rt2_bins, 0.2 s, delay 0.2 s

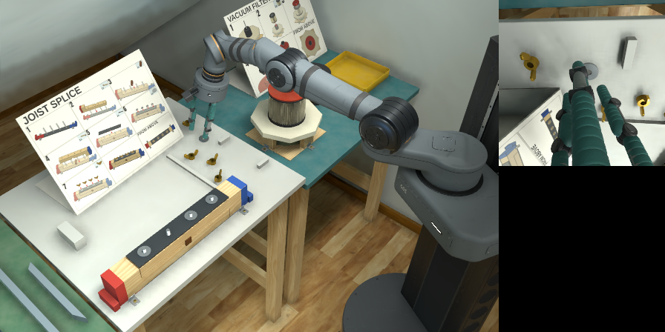R 492 -586 43, 21 -9 -97, -89 39 -23, 44. Base. Camera 820 678 1107, -26 -68 -69, -93 37 -1

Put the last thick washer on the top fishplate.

0 131 128 114 128 128 128 161 128 128 128
